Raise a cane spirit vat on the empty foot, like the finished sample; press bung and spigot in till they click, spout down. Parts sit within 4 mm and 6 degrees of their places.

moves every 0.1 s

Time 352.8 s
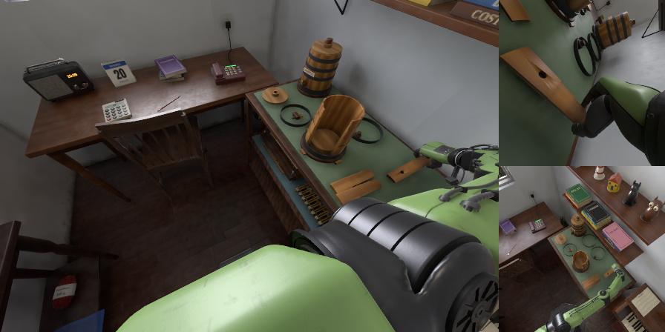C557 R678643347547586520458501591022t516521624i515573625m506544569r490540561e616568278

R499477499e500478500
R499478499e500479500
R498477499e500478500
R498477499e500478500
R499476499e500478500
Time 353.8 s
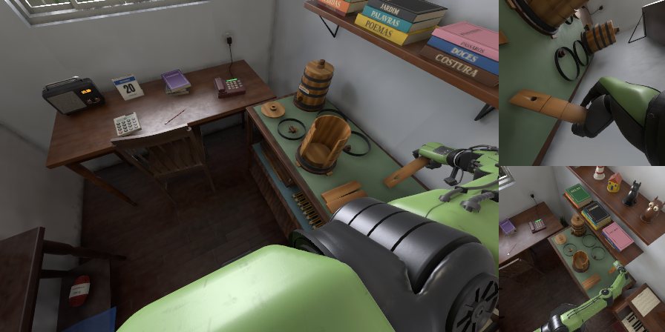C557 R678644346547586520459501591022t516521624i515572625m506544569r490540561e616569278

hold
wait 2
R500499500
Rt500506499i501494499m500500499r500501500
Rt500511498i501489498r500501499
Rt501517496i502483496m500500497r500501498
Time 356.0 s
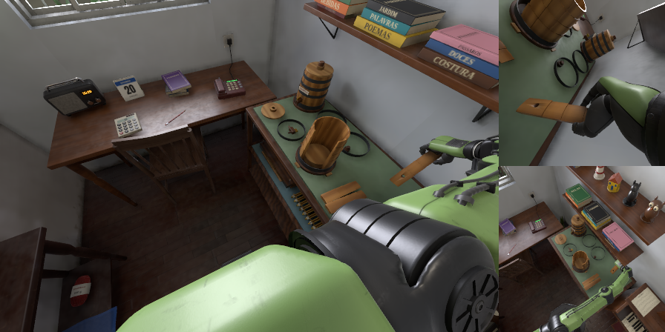C557 R677635345538591517453503588020t515523624i515571625m506545564r490543556e616564281

hold
hold
R493501503500497502500
R486502505500494503500
R479503508501491504500
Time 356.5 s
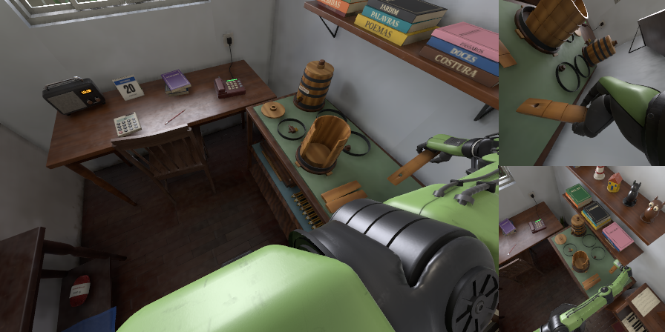C557 R673635347534592520447501585020t515523624i515571625m506545564r490543556e616563282

R472503510502488504500
R466503511502485505500
R462502512503484505500
R461501513504484506500
R461500512504484506500
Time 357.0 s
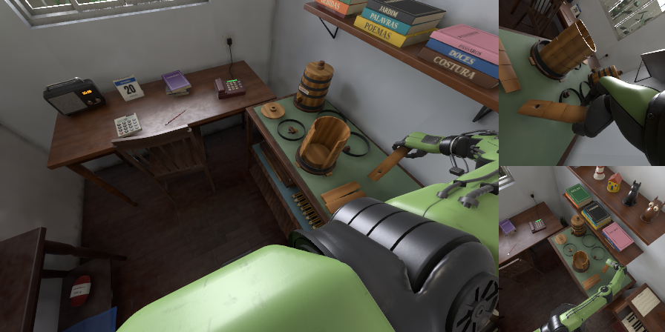C557 R653638354518593533426491567020t515523624i515571625m506545564r490543556e615564283

R462499512505484505500
R463497513506484504500
R463496515508484503500
R464496517509485501500
R469495520510487497500
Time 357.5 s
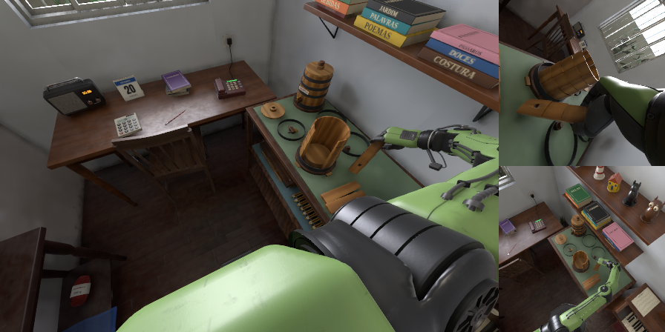C557 R632636364503587548411481540020t515523624i515571625m506545564r490543556e615564284

R477493523510490494500
R487492527510495490500
R497491530510499487500
R505490530509503486500
R510489528508505486500
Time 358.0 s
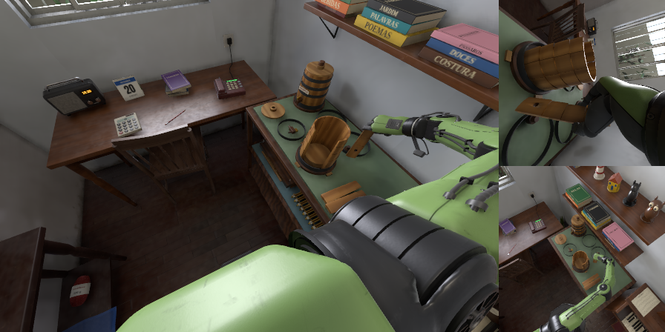C557 R630630379520575563406495535020t515523624i515571625m506545564r490543556e614560287

R513487526507507487500
R516485525507510487500
R517484523506511487500
R518484520506511488500
R517485516505511490500
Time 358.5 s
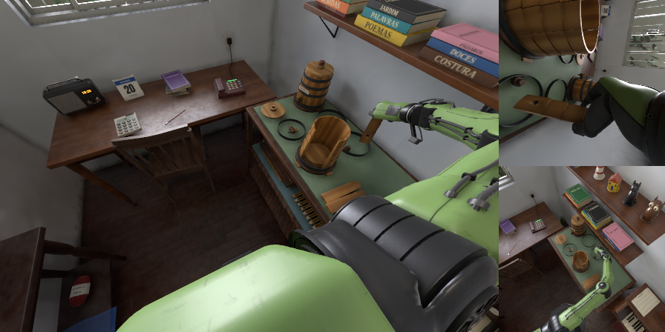C557 R640622392548560565415512552020t515523624i515571625m506545564r490543556e613556290

R515485513505511492500
R513486511504510493500
R510488508503509495500
R507491505503507496500
R505494503502505497500
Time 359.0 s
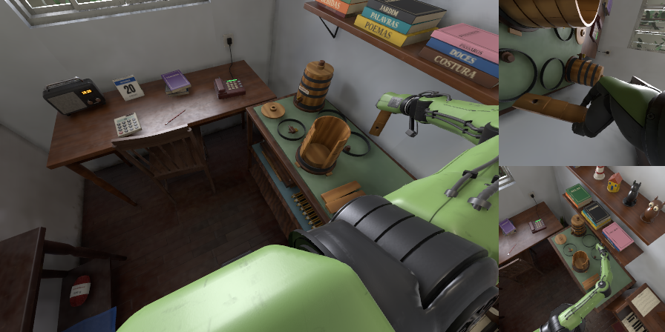C557 R647615396564550559427516566020t516523624i515571625m506545564r490543556e612554292

R503496502501503498500
R501497501501501499500
hold
R500499500
hold
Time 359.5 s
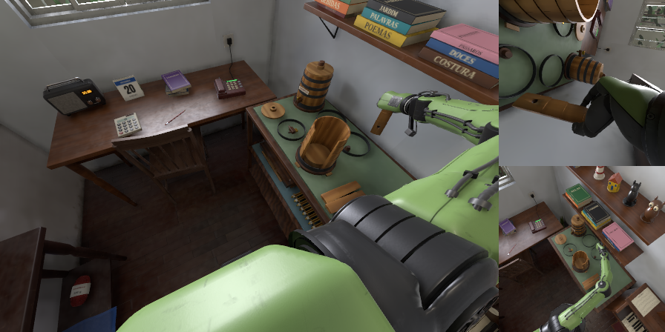C557 R647615397566548558428516568020t516523624i515571625m506545564r490543556e612554292

hold
hold
hold
R500500500
hold
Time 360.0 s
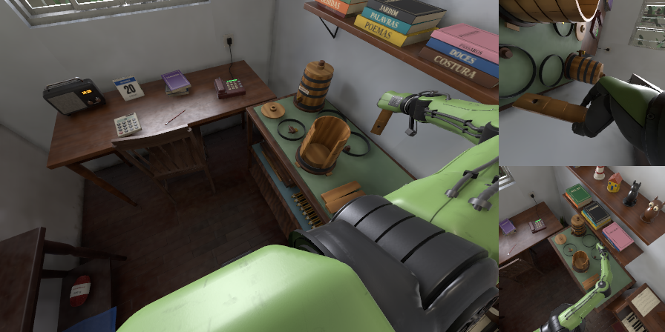C557 R648614397565548558428516568020t516523624i515571625m506545564r490543556e612553292

hold
hold
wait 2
B496500507
B489500521
R499499499 B481499537
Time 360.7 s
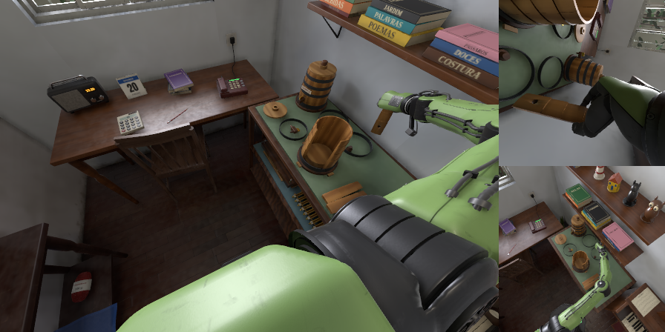C557 R648615396565549558428517567020t516523624i515571625m506545564r490543556e612553291

R498498499 B474499549
B468498558
R499499499 B464498566
R499499500 B462498570
B462498571
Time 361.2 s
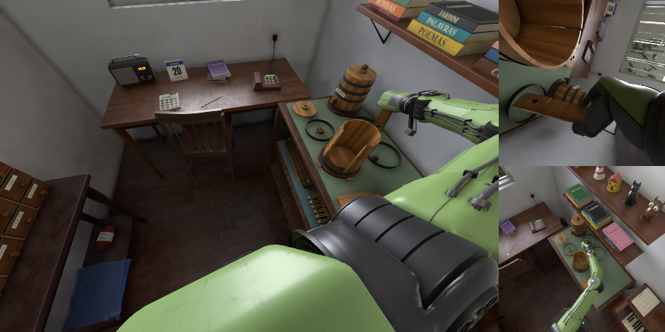C557 R647614397565548558428516567020t516523624i515571625m506545564r490543556e612553292

B464498570
B467498564
B471498555
B477499542
R501500500 B484499528
